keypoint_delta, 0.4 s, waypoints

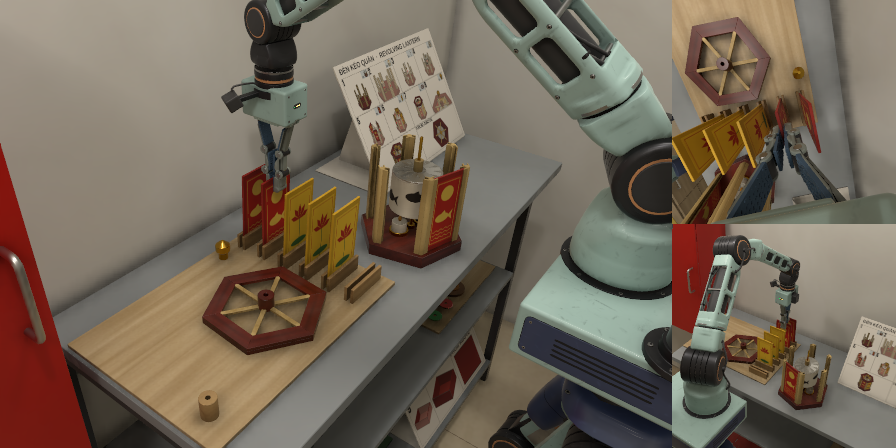R -88 522 935, 0 100 0, -82 0 58, 4. Base. Camera 1501, 2 55 84, 100 -4 0

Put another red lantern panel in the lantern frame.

R523353506496501505502501497 B500500500
